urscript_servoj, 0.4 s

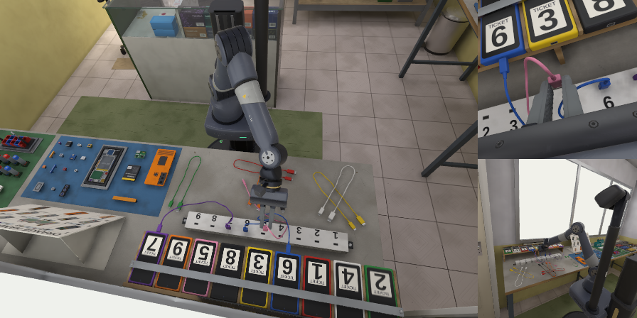R joints -30 39 81 -50 29 70, 636 234 112, 71 -3 -70, -4 -100 0, 15. Torso joints 463. Base. Camera 895 249 908, -52 -14 -84, -14 99 -8
servoj([-0.5215, 0.6733, 1.4170, -0.8789, 0.5112, 1.2278])
rq_move(221)
set_torso([0.463])
set_base([0.000, 0.000, 0.0000])

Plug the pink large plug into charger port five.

servoj([-0.5127, 0.7313, 1.4850, -1.0846, 0.4348, 1.4543])
rq_move(255)
set_base([0.000, 0.000, -0.0001])
